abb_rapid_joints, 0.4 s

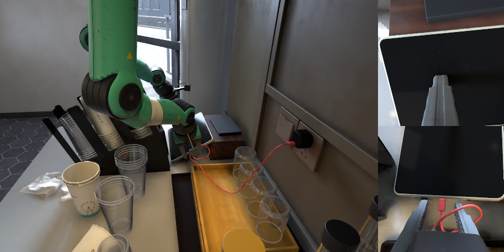R joints -49 -18 87 12 -41 -52, 148 22 54, 21 46 -86, 97 0 24, 42. L joints 2 -38 102 1 -34 -2, 155 201 71, 49 0 -87, 0 -100 0, 0. Torso joints 541. Base. Camera 39 -666 520, 12 88 -46, 99 -13 2
T_ROB_R: MoveAbsJ [-48.6,-17.9,87.3,12.4,-40.8,-52.1], vmax, fine, tool0;
T_ROB_R: g_MoveTo 42.0;
T_ROB_L: MoveAbsJ [1.5,-37.9,101.6,1.2,-34.3,-2.4], vmax, fine, tool0;
T_ROB_L: g_MoveTo 0.0;
Set_torso [540.9];
Set_base [0.0,0.0,0.0];

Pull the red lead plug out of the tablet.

T_ROB_R: MoveAbsJ [-48.5,-17.9,87.8,12.0,-41.4,-51.8], vmax, fine, tool0;
T_ROB_R: g_MoveTo 4.9;
T_ROB_L: MoveAbsJ [1.3,-36.8,100.1,0.9,-34.0,-1.8], vmax, fine, tool0;
Set_torso [539.9];
Set_base [0.1,-0.1,0.0];
